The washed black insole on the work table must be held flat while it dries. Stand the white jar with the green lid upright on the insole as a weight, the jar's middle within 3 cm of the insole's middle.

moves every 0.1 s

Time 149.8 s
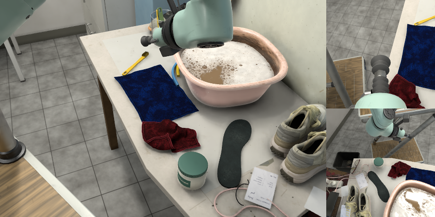C541 R491588406437551558567497574040e487503316

R499499500
R500500498500500499500
R501501494499501497500
R502503489498501494500
R504505484498501492500
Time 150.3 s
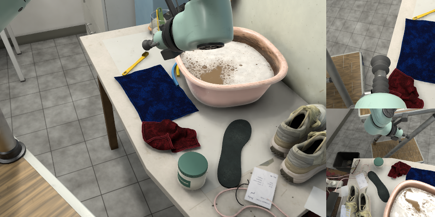C541 R492589403441556558567494574040e486501315

R506507480497502490500
R508510475496503487500
R509511472495503485500
R510513470495504484500
R510515471495504484500
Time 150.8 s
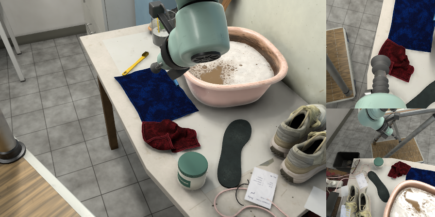C541 R498596388462574556569482570040e481492310

R511515471494503484500
R510516472494503484500
R511518473494504484500
R511519474495504484500
R510521475495504484500
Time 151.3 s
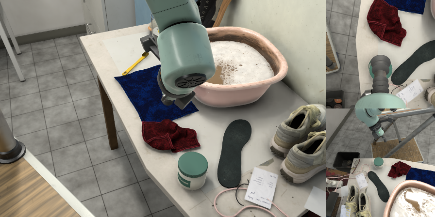C541 R504607373490586549566468568040e476487309

R511524477493504484500
R511526480491504486500
R511530483490504487500
R511532487489504488500
R509529493490503490500
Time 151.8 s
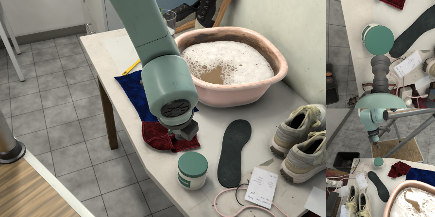C541 R511623364515593533562465570040e471492322

R506525498492502492500
R504519500494502494500
R502512501496501496500
R501506501498501498500
R500502501499501499500
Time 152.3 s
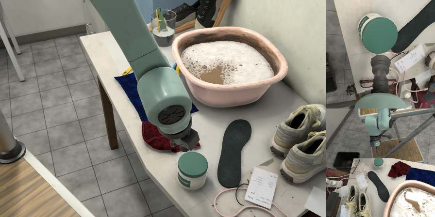C541 R513631364523594525561466571040e464501335

hold
hold
hold
hold
R499499499
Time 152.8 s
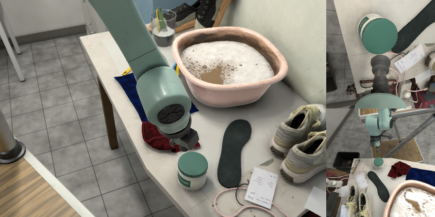C541 R513631364524594525561466571040e463501336

R498499499
hold
hold
hold
R502503502498500502500
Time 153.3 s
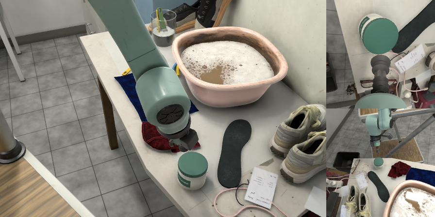C541 R513631364523594524562466571040e463501336

R505508504496500504500
R508514506493500506500
R511520507491500508500
R509524507489500510500
R507525505489500511460
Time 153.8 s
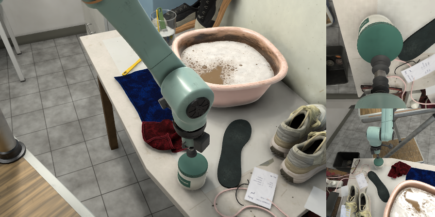C541 R518642368508599508565488575040e461516345

R503523504491500509500
R502520501493500506500
R500515500
R499510500499500501500
R499505500
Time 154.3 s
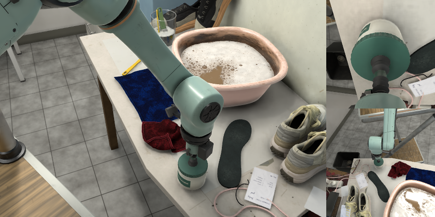C541 R519650368500600500566500576000e464529349

hold
hold
R499496500
R500490501
R504480504
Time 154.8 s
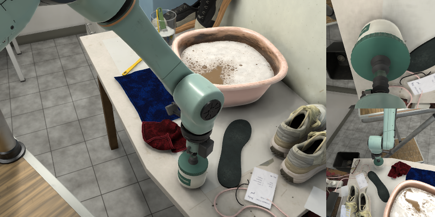C541 R520648368500600500566500576000e464527349

R510473509
R521475517
R532481524
R537489527
R538495528
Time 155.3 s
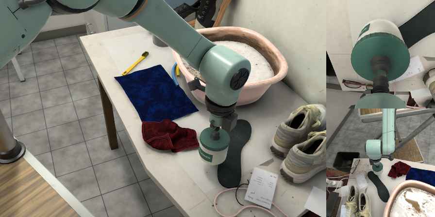C541 R535638380500600499566501576000e468530348

R538500529
R536506528
R528514520
R517520513
R508518507
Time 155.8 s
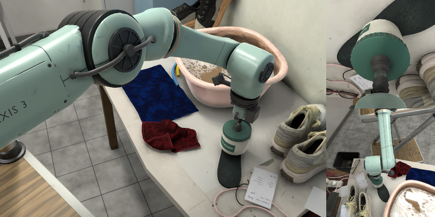C541 R550645391500600499566501576000e479555345

R503514502
R500510501
R499508500
hold
hold
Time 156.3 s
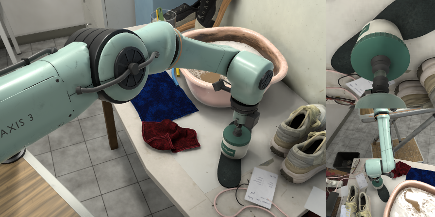C541 R551649392500600500566500576000e480562344

R499502500500500500530
hold
hold
hold
R499499500
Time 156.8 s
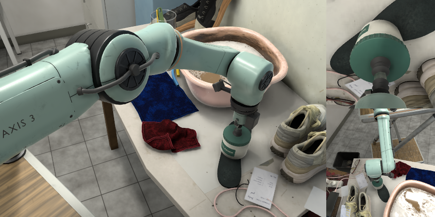C541 R551650392500600500566500576040e480562344

R498493499
R498486499501500499500
R498480500504500496500
R498477499508500492500e485457508
R496474497510500489500
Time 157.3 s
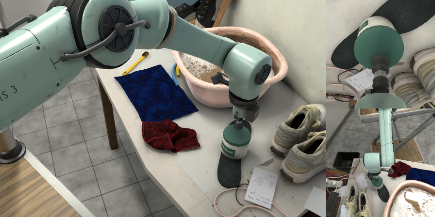C541 R550641391508599508565488575040e477549346

R495471495511500488500
R494471494512500488500
R493472493512500488500
R492474493511500489500
R491476493509500490500
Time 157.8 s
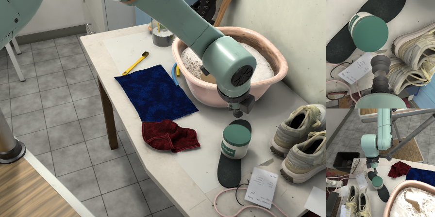C541 R547626388530591529559458569040e469522344

R493482494506500492500
R495489496504500495500
R497495498
hold
hold
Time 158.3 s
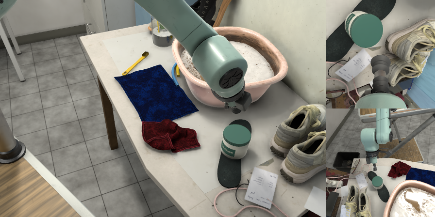C541 R545623386535587534556451567040e468514341

hold
hold
hold
hold
hold
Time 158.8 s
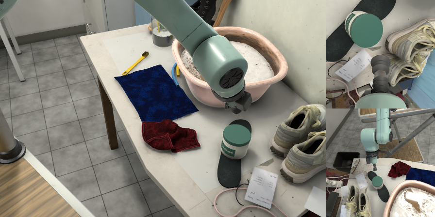C541 R545623386535587534556451567040e468514341

hold
hold
R499498499
hold
hold
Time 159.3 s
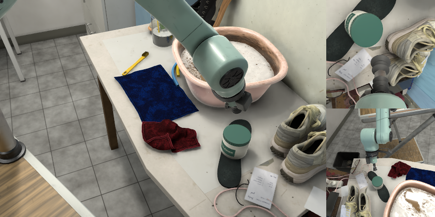C541 R545622386535587534556451567040e468514341

R499499500
hold
hold
hold
hold
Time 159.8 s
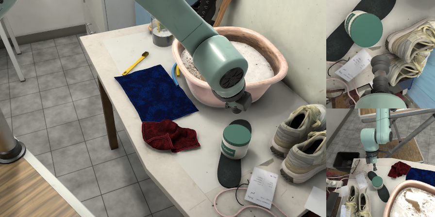C541 R545622386535587534556451567040e468514341

done
